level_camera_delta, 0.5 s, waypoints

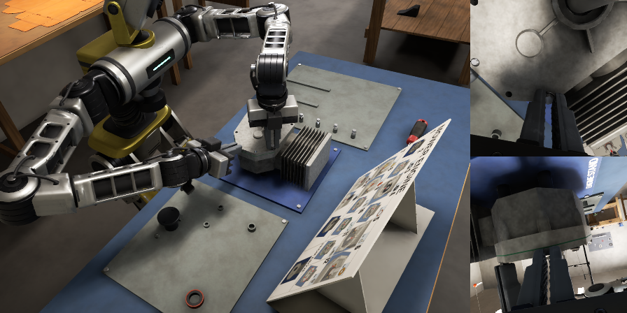R -48 642 713, 61 37 70, -76 0 65, 5. L 46 630 712, 0 100 0, 100 0 8, 9. Base. Camera 1577, -5 68 73, 100 7 0

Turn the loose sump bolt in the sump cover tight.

R501501503500499500502 L501500500499500500515 B500500500
